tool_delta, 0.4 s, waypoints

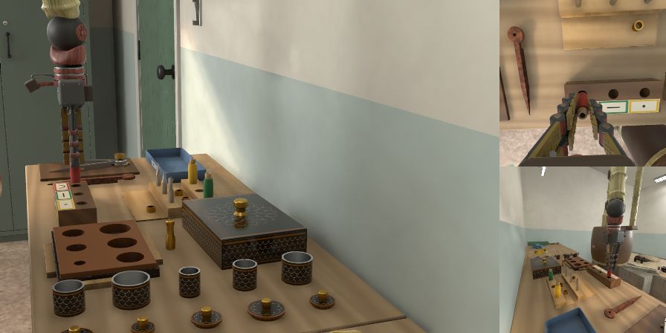R -393 342 1420, 0 100 0, 33 0 -94, 19. Camera 449, 0 25 97, 100 -1 0

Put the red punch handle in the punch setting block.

R501499508500500500481
